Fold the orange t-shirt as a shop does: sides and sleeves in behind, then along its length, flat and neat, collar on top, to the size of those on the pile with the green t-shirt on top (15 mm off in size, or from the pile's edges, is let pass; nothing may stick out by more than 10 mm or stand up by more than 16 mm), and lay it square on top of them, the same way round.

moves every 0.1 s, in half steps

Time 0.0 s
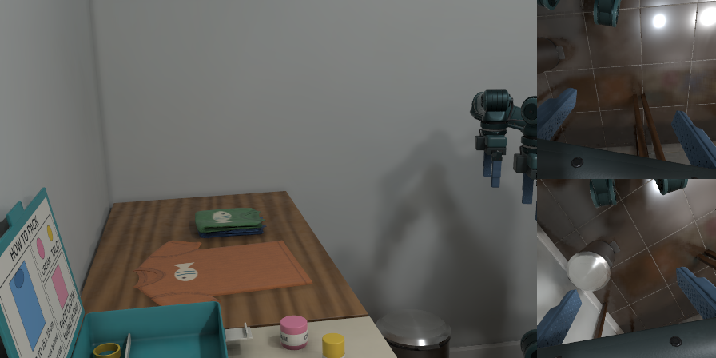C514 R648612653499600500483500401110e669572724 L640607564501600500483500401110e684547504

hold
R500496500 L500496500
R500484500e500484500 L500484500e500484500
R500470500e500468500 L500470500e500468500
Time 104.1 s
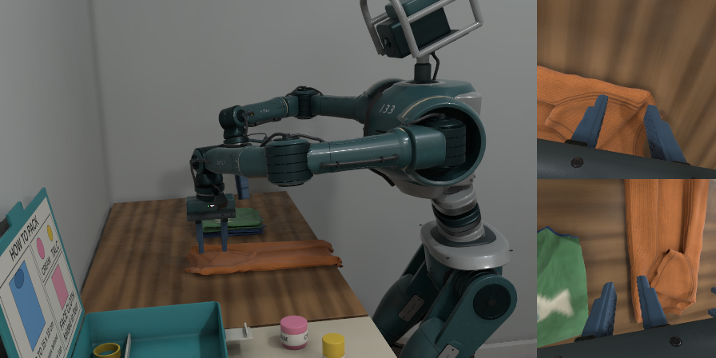C514 R481616643511594468527466410025e527563715 L464633590500600500401500486043e507566529

R523486425460532475500e503510503
R522478423457536471500e506510507
R518468422453542466500e506508507
R509460424453546459500e508514507
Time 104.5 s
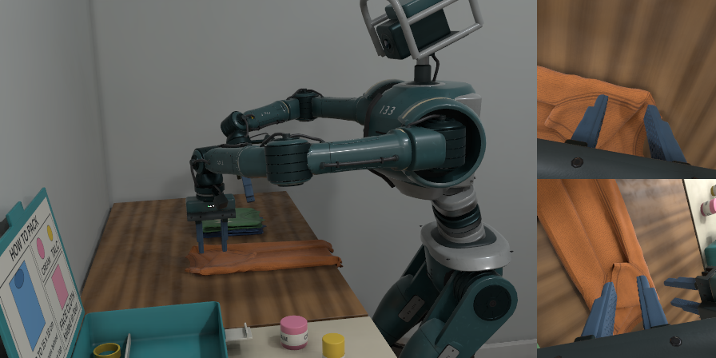C514 R485610626517575436491436423025e528565716 L464633590500600500401500486043e507566529

R499450427453550455500e508514507 L500500500
R488446434453554448500e508510507
R476442444451558441500e508510507
R462442458452560435500e510516508
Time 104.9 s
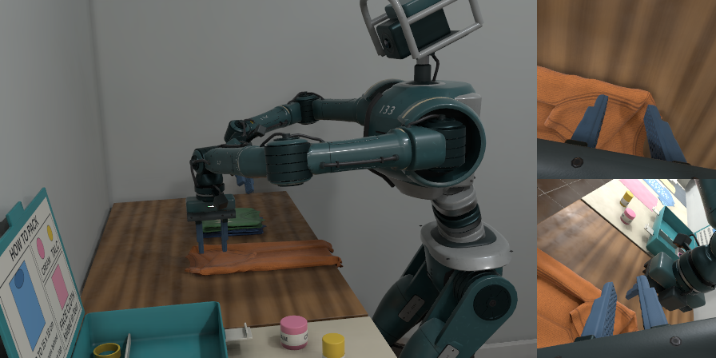C514 R481598613508542409439430463025e529567717 L464633590500600500401500486043e507566529

R448448472454562429500e507516505
R434458488456564424500e507514505
R424474504458564418500e507514505
R418490519459566414500e509516505
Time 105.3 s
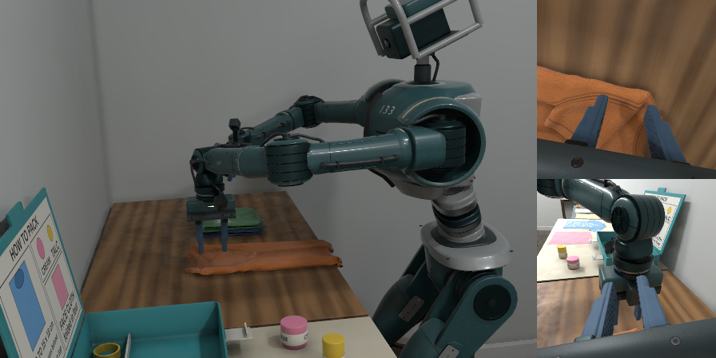C514 R467591611478514404405476518025e530570718 L464633590500600500401500486043e507566529

R415510533462566413500e509516505
R413530545462566411500e504512501
R416550554467566411500
R423568559471566410500
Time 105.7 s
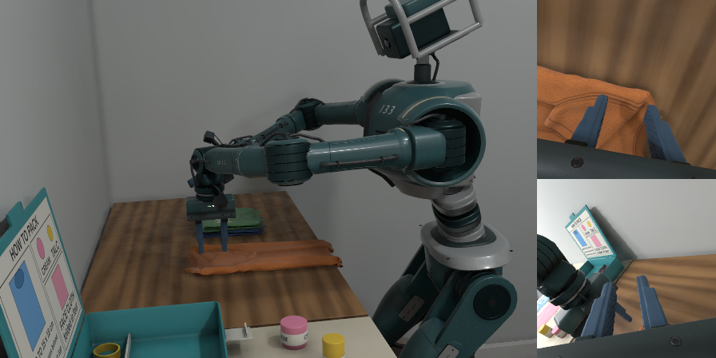C514 R449598621443518420432545558025e531572718 L464633590500600500401500486043e507566529

R432578562474568414500
R445582563479568418500e487498489
R458580561487564420500e479494482
R472576558494560425500e474482478
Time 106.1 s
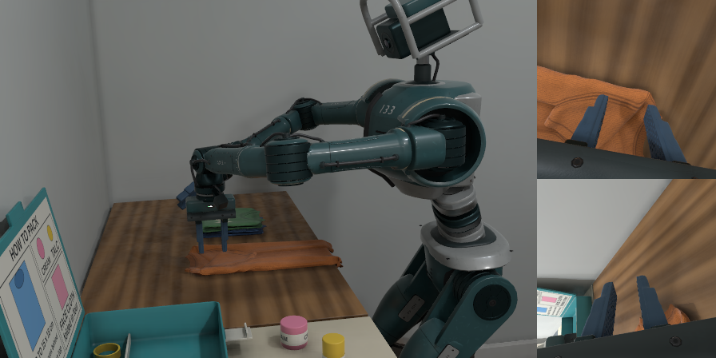C514 R437616635430549448504575566025e528571716 L464633590500600500401500486043e507566529

R484566554498558431500e470476472
R496552550501556434500e469470469
R510536542504552437500e469468467
R521522536506546445500e471466468 Le501500498
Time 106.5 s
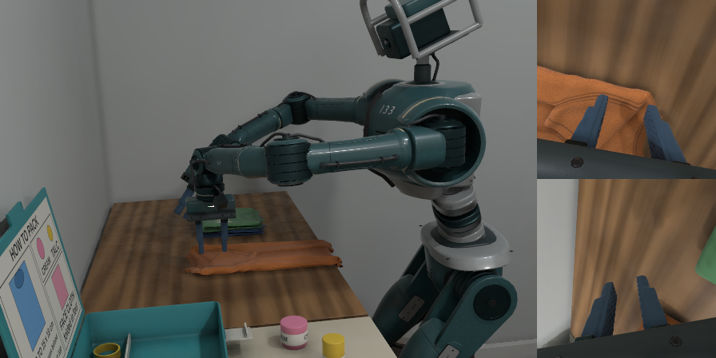C514 R438626644446580474562559552025e522565709 L464633590500600500401500486043e507566529

R527508529508542450500e476462468
R532498523509538452500e476462466
R535488515508534456500e478466466
R536482511508530460500e485466471
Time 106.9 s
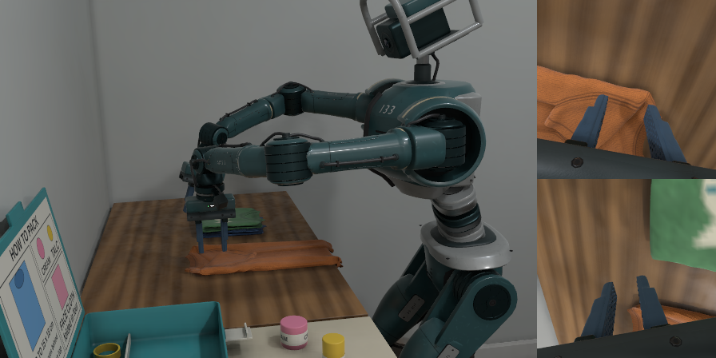C514 R445625649471595491589530533025e517557703 L464633590500600500401500486043e507566529

R537480509506526466500e486470474
R534476506507522470500e489474477
R533476504506518472500e492478480
R528478500504514478500e492482482
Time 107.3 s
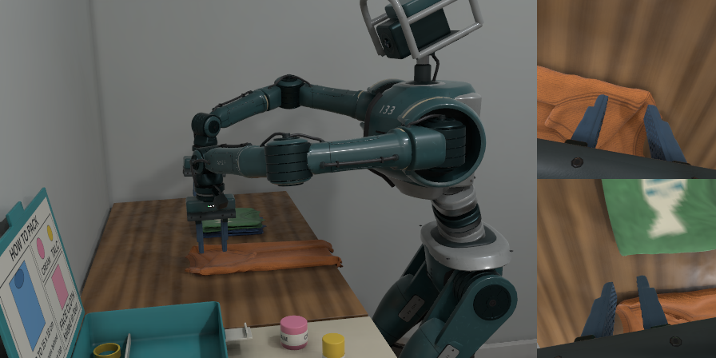C514 R452620650491600498598509520025e515552698 L464633590500600500401500486043e507566529

R522480499504512482500e495486485
R515484499503508486500e496490488
R511490500501506492500e496492492
R506496500501502496500
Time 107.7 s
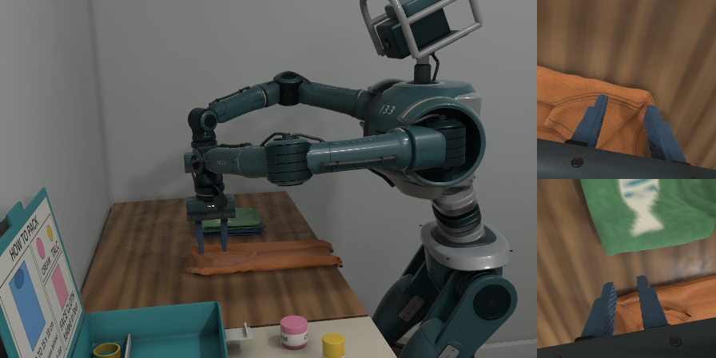C514 R455617650500600500599500514025e514549695 L464633590500600500401500486043e507566529

hold
R500500500500500500500
hold
hold
R491504484500500500503 L493500502500500500497
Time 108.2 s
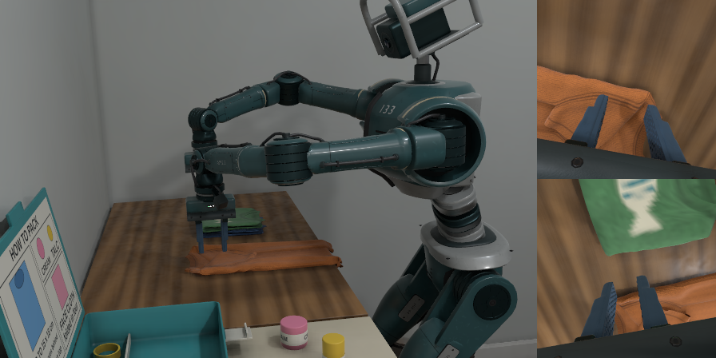C514 R455617650500600500599500514025e514549695 L464633590500600500401500486042e507566529

R484508468 L486502503500500500493
R480512461 L483502505
R480514461 L483502505500500500496
R482518457 L483504506
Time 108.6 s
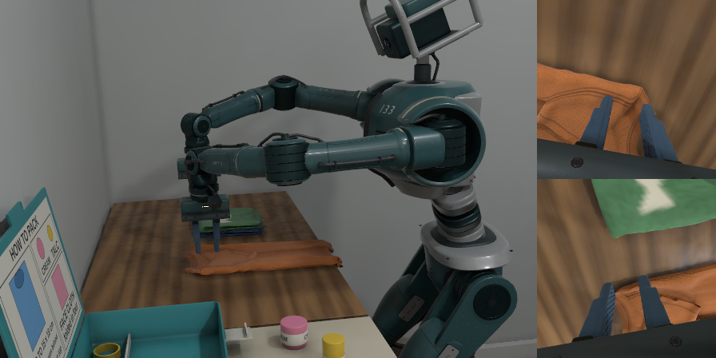C514 R451620641500600500599500514028e510551688 L460633591500600500401500486032e507566532

R483522455 L480506508
R483526453 L481506506
R485530454500500500503 L481506506
R490532458e490516458 L483508506
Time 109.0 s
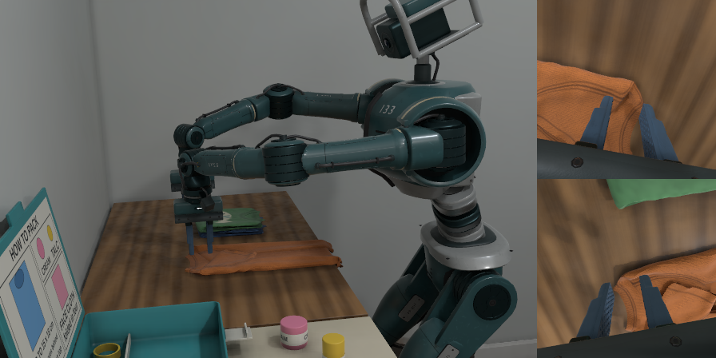C514 R448626631501600500599499514031e506556677 L456635592500600500401500486032e506568537

R493534461 L485510505500500500497
R494536466 L490510505500500500497
R496536471 L490510505
R498536476 L490510505
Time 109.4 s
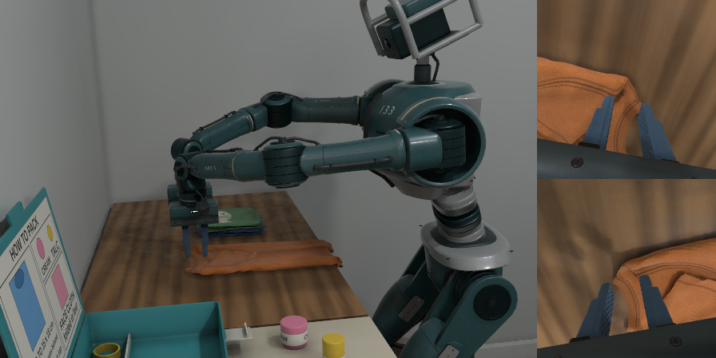C514 R447633624501600500599499514031e505560669 L453637593500600500401500486029e506569540

R501532481 L492508504
R500520487 L496504500
hold
hold
hold
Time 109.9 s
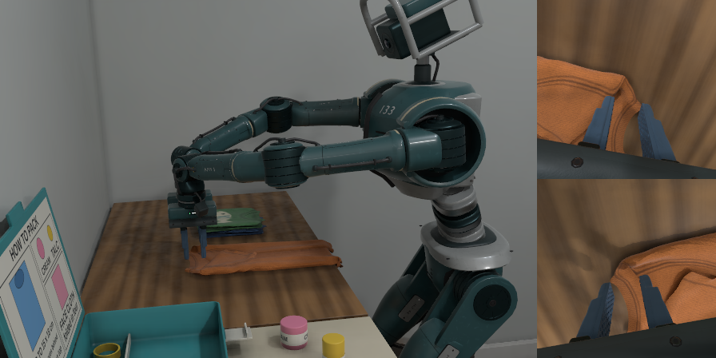C514 R447637622500600500599500514031e504563667 L453638594500600500401500486029e506570542

R494502498 L496504500500500500503
R489506496500500500503 L489508500500500500505
R488510493 L487510501
R489512496 L489512502
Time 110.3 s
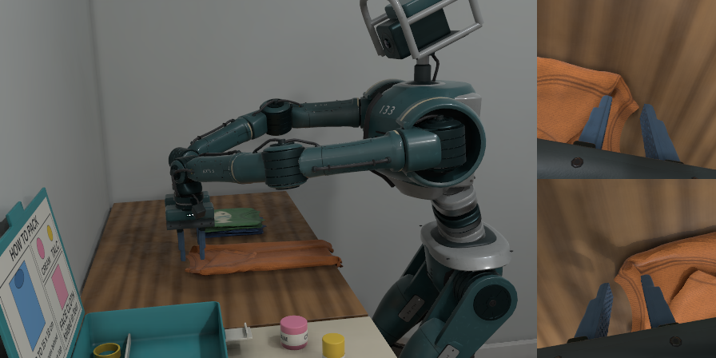C514 R445638621500600500599500514034e504565664 L451639594500600500401500486034e506571544

R491516497 L491514501
R494516500 L494516500
R496516499 L496518500
R498518499 L497518501
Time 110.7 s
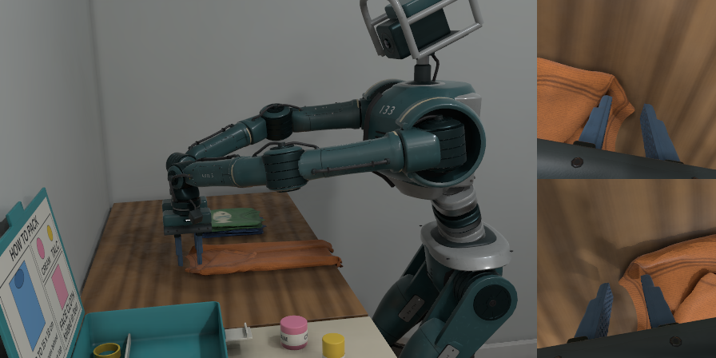C514 R444641621501600500599500514034e504568661 L449642594500600500401500486034e506573547

R498518499 L498518499
R498514499 L498516499
R500508500
R500504500 L500502500
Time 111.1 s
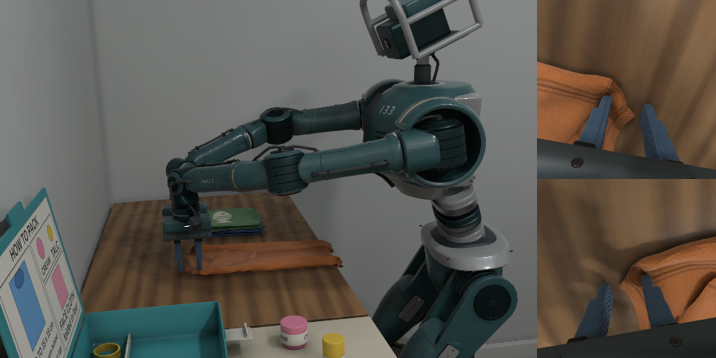C514 R444644621501600500599499514034e504570660 L449645594500600500401500486034e506575548

hold
hold
hold
R500502500 L500502500
R500504500 L500504500
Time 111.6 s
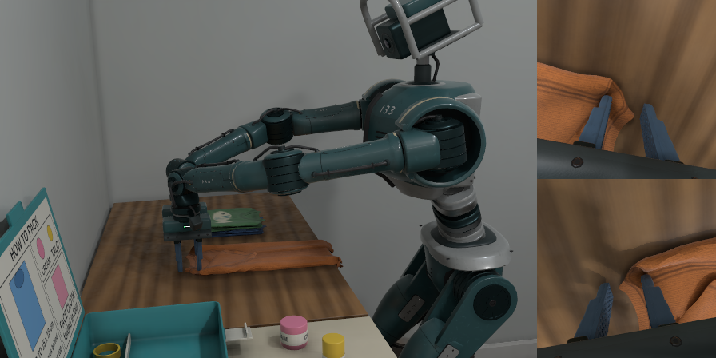C514 R444645621500600500599500514034e504570660 L449646594500600500401500486034e506575548

R500506500 L500506500
R500506500 L500506500
R500504500 L500506500
R500504500 L500504500
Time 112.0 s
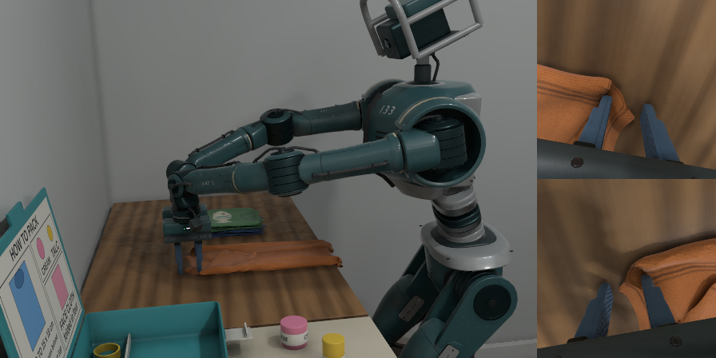C514 R444646621500600500599500514034e504571660 L449647594500600500401500486034e506576548

R500506500 L500504500
L500506500
L500506500
hold
L500506500
hold
R500506500
hold
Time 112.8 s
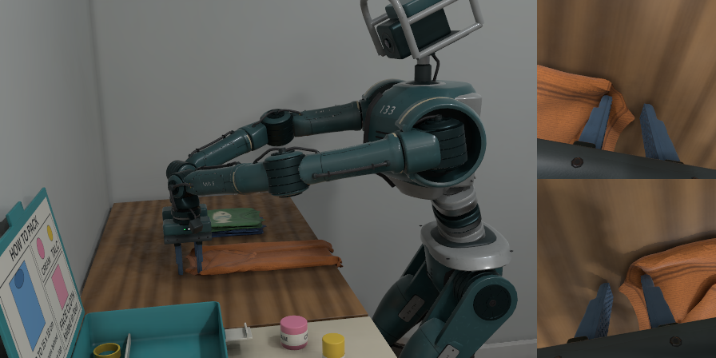C514 R444646621500600500599500514034e504571659 L449647594500600500401500486034e507576548

hold
R500506500499500502497 L500506500500500500497
R502506501 L502506501
R504506501500500500494 L504504501500500500495
R504506501 L504504500
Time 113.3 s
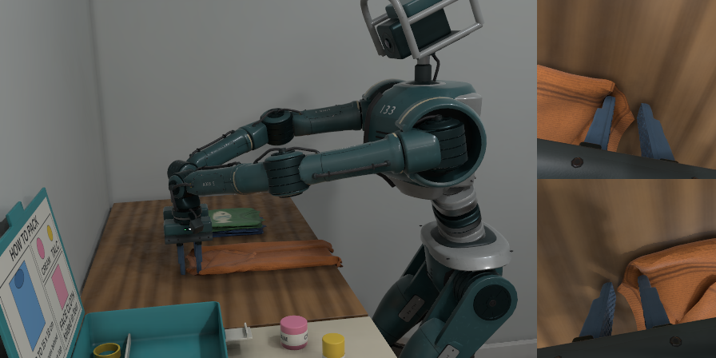C514 R444646621500600500599500514027e504571660 L450647594500600500401500486027e507576548

R504506501500500500497 L503506499500500500497
R504506501 L504506500
R504506501500500500496 L504506500500500500496
R504506501
